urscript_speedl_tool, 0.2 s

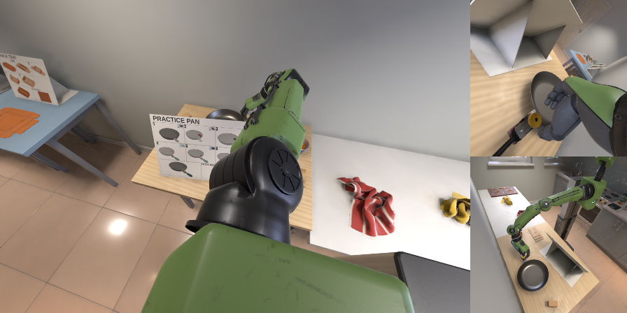R 88 581 666, -3 98 20, -98 1 -20, 44, tips 15 17 124, 23 76 125, 6 77 125, -10 40 66. Base. Head -74 56. Camera 700, 0 83 56, 100 0 0

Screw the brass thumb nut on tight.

speedl(in_tool([0.013, 0.000, 0.027, -0.04, -0.33, -0.48]), a=5)
rq_move(136)
set_thumb([0.000, 0.000, 0.000])
set_index([0.000, 0.000, 0.000])
set_middle([0.000, 0.000, 0.000])
set_ring([0.000, 0.000, 0.000])
set_base([0.000, 0.000, 0.00])
set_head([0.00, 0.00])
